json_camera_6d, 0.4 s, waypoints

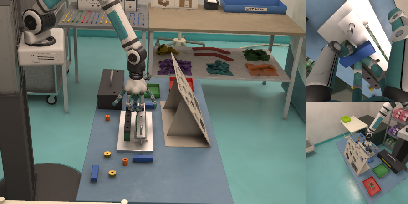R -80 25 1939, -5 89 45, 1 45 -89, 19, tips 0 -18 146, 90 -29 144, 9 15 145, -8 15 145, -95 -31 143. Base. Camera 1802, 4 -89 -45
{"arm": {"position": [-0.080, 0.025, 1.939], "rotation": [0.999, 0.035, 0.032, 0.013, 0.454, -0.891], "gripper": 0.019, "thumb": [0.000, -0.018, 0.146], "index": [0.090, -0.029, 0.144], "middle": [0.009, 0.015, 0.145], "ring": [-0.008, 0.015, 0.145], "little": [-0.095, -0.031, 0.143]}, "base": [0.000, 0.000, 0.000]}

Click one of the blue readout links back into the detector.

{"arm": {"position": [-0.081, 0.023, 1.937], "rotation": [0.999, 0.034, 0.031, 0.013, 0.452, -0.892], "gripper": 0.021, "thumb": [0.000, -0.020, 0.146], "index": [0.090, -0.029, 0.144], "middle": [0.009, 0.016, 0.145], "ring": [-0.009, 0.015, 0.145], "little": [-0.097, -0.032, 0.142]}, "base": [0.000, 0.000, 0.000]}
